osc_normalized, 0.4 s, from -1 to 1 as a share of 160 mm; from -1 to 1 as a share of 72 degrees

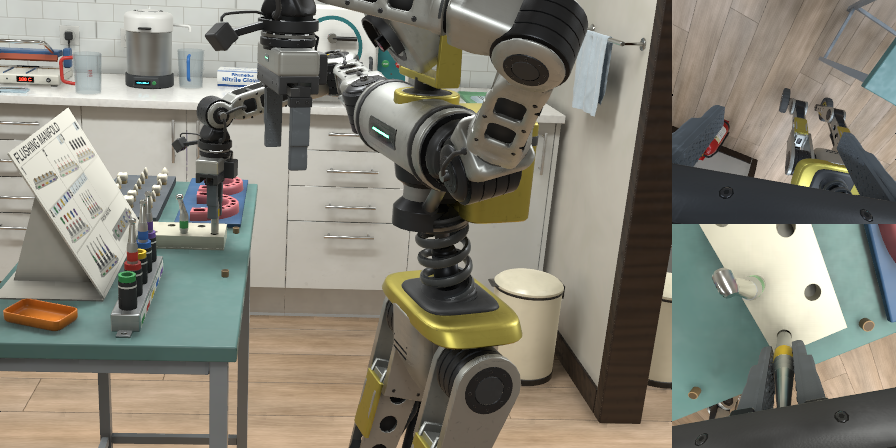R 291 -477 79, 0 0 -100, -46 -89 0, 17. L 338 272 389, 0 0 -100, 0 -100 0, 110. Base. Camera 595 1270 626, -30 -91 -30, -95 30 5

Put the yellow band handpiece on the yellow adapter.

[0.013, 0.024, 0.054, 0.000, 0.000, -0.021, 0.99, 0.000, 0.000, 0.000, 0.000, 0.000, 0.000, -1.00, 0.000, 0.000, 0.000]
